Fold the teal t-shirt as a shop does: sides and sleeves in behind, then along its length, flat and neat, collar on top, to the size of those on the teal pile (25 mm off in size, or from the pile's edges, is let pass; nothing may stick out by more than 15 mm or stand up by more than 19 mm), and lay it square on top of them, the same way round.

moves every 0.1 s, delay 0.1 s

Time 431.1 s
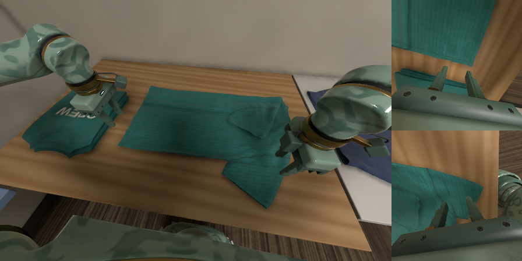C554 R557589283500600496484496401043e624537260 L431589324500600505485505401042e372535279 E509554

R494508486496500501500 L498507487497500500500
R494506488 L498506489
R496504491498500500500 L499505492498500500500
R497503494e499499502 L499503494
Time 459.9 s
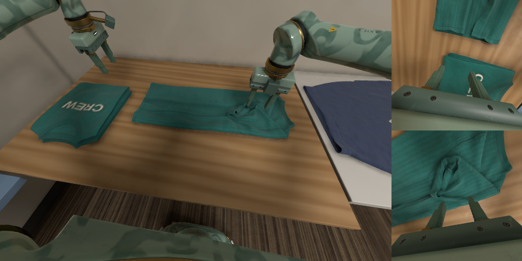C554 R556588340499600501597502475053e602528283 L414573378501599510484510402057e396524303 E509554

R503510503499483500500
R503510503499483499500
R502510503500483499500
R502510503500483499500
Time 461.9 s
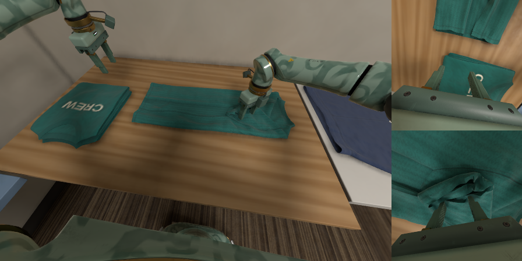C554 R555609348500600500588500548053e593538289 L414573378501599510484510402057e396524302 E509554

hold
R499499502
R497499504
R495499507501499501500
R494499509
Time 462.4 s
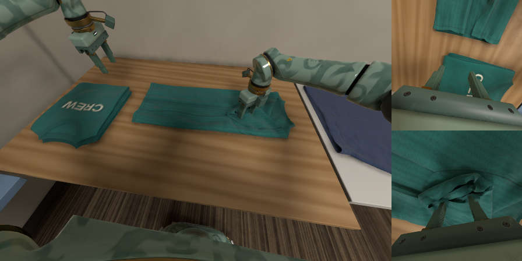C554 R554609349500600500588500548053e592538290 L414573378501599510484510402057e396524303 E509554

R493498511501500501500
R492498513502500501500
R491498515503500502500
R491499515504500502500
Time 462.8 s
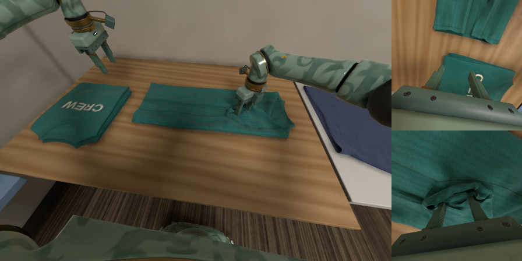C554 R551609354499600501587500549053e587539292 L414573378501599510484510402057e396524302 E509554

R491499515505500502500
R491499515505500503500
R491499516505500503500
R491499516505500503500
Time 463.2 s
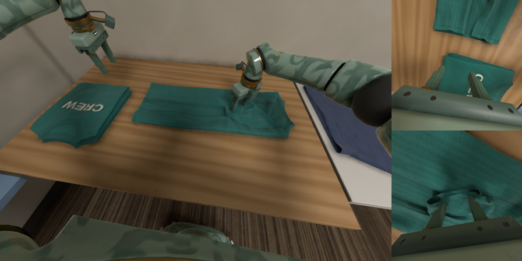C554 R548609360495600507587500549053e583540293 L414573378501599510484510402057e396524302 E509554

R490499516506500503500
R491499515506500503500
R491498514505500503500
R492496514506500503500
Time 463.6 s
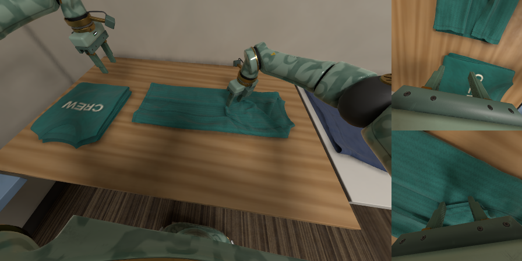C554 R544609367491598515587500549053e578542295 L414573378501599510484510402057e396524302 E509554

R493494512506500503500
R495491509506500503500
R497489505505500503500
R499488501
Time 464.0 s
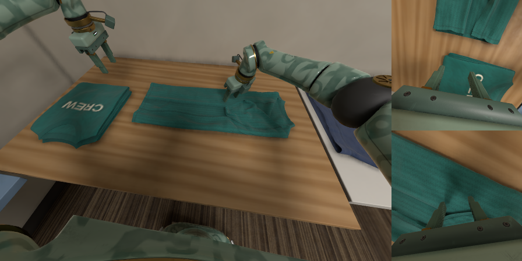C554 R541606373487596523587500549053e577543295 L414573378501599510484510402057e396524302 E509554

R500486500502500501500
R500485500502500501500
R500483500502500501500
R499481499502500501500
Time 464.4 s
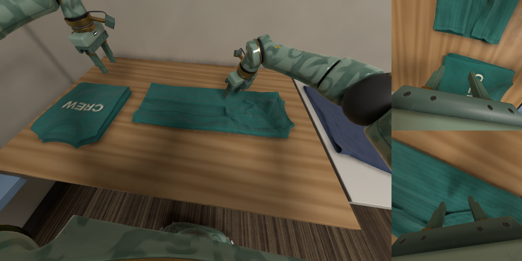C554 R541601373485595527587500549053e580541294 L414573378501599510484510402057e396524302 E509554

R500481500502500501500
R500484500
R500487500501500501500
R499491499
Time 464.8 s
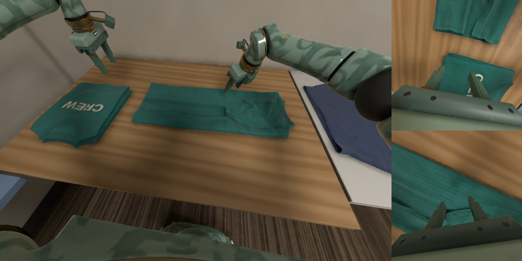C554 R540594374484594529587500549053e582537294 L414573378501599510484510402057e396524303 E509554

R500495499
hold
hold
hold
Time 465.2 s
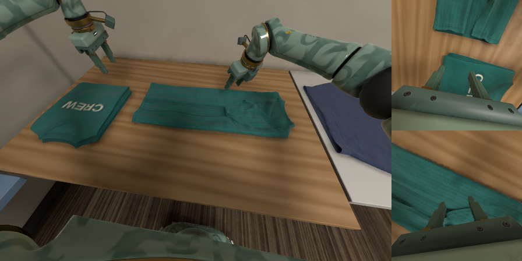C554 R540591374483594530587500549053e583536293 L414573378501599510484510402057e396524302 E509554

R497500498 L501500499500498500500
R494499496 L503500499500496499500
R492499494500501500500 L505501499501494499500
R490499493500502500500 L506502499501492498500
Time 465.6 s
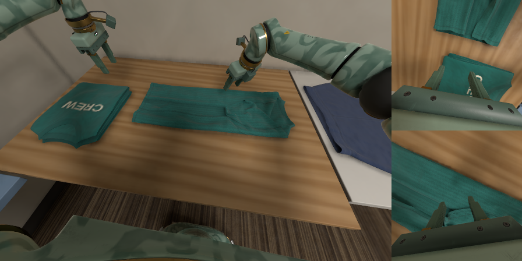C554 R539591373483594530587500549053e583536293 L415573378502599511488511401057e396524302 E509554

R487499491500502500500 L508502499501490498500
R484499490500502500500 L509502499501489498500
R481498489500503500500 L511503499501487498500
R478498487500503500500 L512504499501485497500
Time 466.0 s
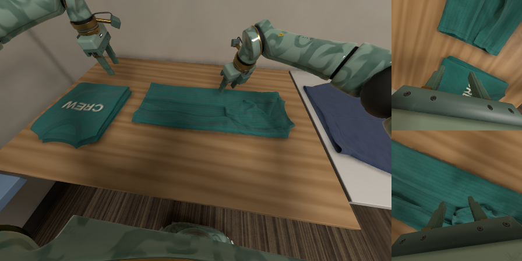C554 R533591369484594530589500546053e582535293 L419574378503599512504512401057e395526302 E509554

R477499486499503500500 L513504499501484497500
R476499486499503500500 L513504499502484497500
R476498486500503500500 L514504499502484497500
R476498485500503500500 L514505499501483497500
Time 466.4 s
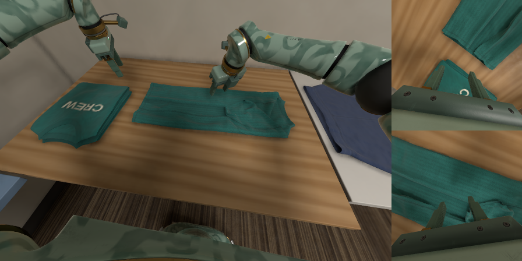C554 R523591364486594530591500542053e580534294 L425576378504599515527514405057e395528303 E509554

R476499485499504500500 L514504499501483497500
R476499486499504500500 L513504499502484497500
R476498485500503500500 L513505499502484497500
R476498485500503500503 L513504499501483496500
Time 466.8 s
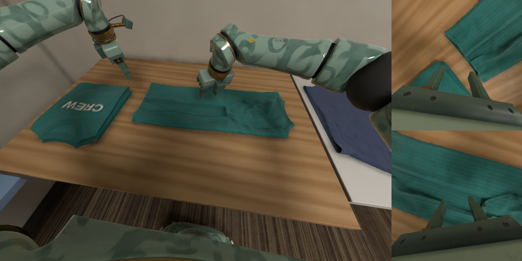C554 R512590358488594530593500537053e575533295 L430579378504598518551514415057e395530303 E509554

R476499486499503500500 L514504499501483496500
R476499486499503499500 L514505499501484497500
R477499486500503499500 L513504499502484497500
R476499485500503500500 L514504499502483497500
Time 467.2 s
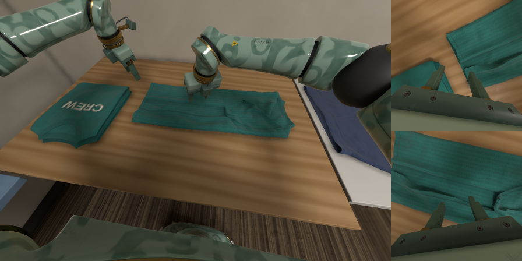C554 R502590352490595530595500532056e568531296 L436581378504598521571513430057e397532304 E509554

R476499485500503500500 L513505499501483497500
R476498485499503500500 L513504499501483497500
R477498486499504500500 L513504499501484497500
R476498486500504500500 L513505499502484497500
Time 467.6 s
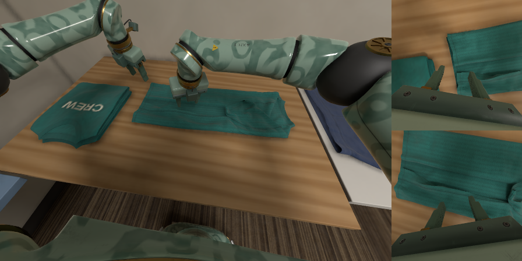C554 R492590346491595530596500528056e561531297 L442583378502597524586510451057e398534305 E509554

R476499486500503500500 L514505499502483497500
R476499485500503500500 L513504499502483497500
R476499485499503500500 L513504498501483497500
R476499486499503500503 L513504498501484497500
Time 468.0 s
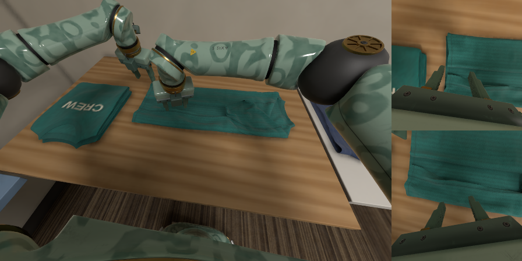C554 R481589341493595530597500523056e552530297 L448585377500596527596507474057e401536307 E509554

R477499486500503500500 L513504499501484497500
R478498486500503500500 L513504499501485497500
R480498488500503500500 L511504499501486498500
R482499489500503500500 L510503499501488498500
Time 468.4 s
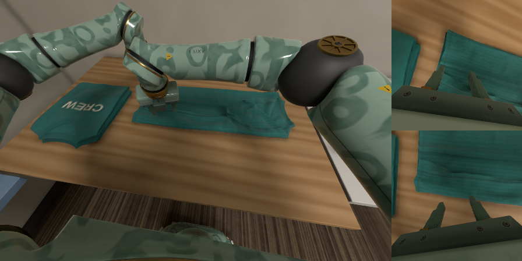C554 R471589335495595530598500518059e543529296 L453587377498596528600503497057e404538308 E509554

R486499491500502500500 L508502499501490498500
R488499493500501500500 L506502499501492498500
R490499494500501500500 L505502499501494499500
R493499495 L504501499501495499500
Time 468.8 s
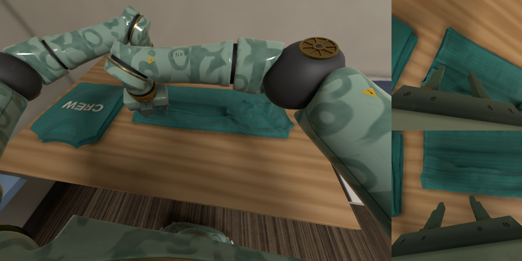C554 R465589332496595530599500515059e536529294 L456589377496596529599500511057e407539310 E509554

hold
L501499499500499500500
L500499500
hold
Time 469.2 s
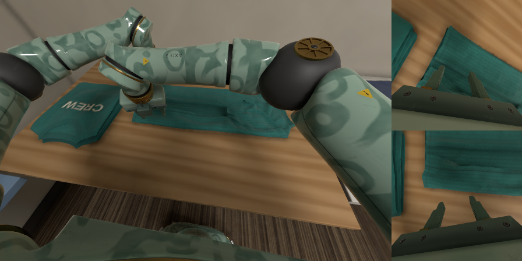C554 R464589331496595530599500515059e534529293 L457589377496595529599500515057e407540310 E509554

hold
B500505497
B500513492
B499523485
